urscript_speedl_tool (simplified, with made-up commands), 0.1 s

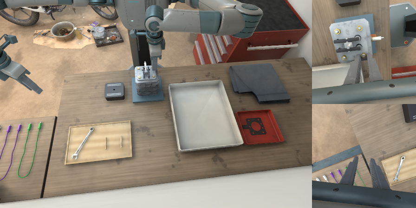R -513 586 355, 0 100 0, 91 0 -41, 33. L 4 631 525, 0 100 0, -11 0 99, 18. Base. Camera 813, 2 90 44, 100 -2 0

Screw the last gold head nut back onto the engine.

right: speedl(in_tool([0.000, 0.000, 0.000, 0.00, 0.00, 0.00]), a=5)
right: rq_move(189)
left: speedl(in_tool([0.003, 0.015, -0.001, 0.05, -0.02, -2.12]), a=5)
left: rq_move(219)
set_base([0.000, 0.000, 0.00])
